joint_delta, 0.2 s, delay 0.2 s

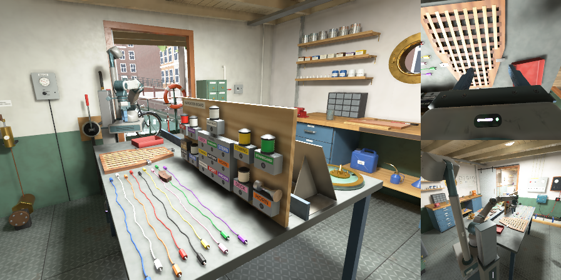R joints 64 60 -58 51 47 88 56, 117 -664 1122, 0 1 -100, -32 95 0, 80. Torso joints 611. Base. Camera 388 -2240 1348, 20 95 -25, 98 -21 -2

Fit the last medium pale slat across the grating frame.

R496496499507498500498500 B500500500
